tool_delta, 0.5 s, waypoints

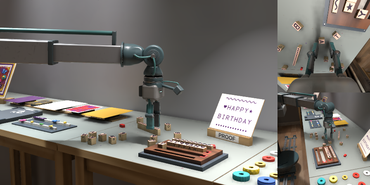R 48 312 1342, 0 100 -1, -46 -1 -89, 33. Base. Camera 381, 0 15 99, 100 0 0

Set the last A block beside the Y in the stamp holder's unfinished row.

R493492537501500501500
